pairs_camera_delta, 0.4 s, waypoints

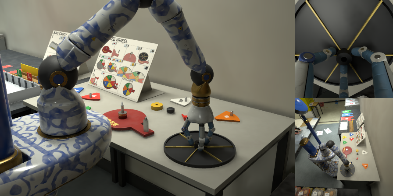R 181 158 1152, 2 94 35, 86 16 -48, 40, tips 0 -28 147, 24 14 147, -24 14 147. Base. Camera 576, -2 -94 -35

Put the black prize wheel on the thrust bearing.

position x=+0 y=+0 z=+0 grip=-26 thumb thumb_x=+0 thumb_y=+9 thumb_z=-1 index index_x=-9 index_y=-5 index_z=-1 middle middle_x=+9 middle_y=-5 middle_z=-1 | base forward=+0 left=+0 turn_left=+0.0
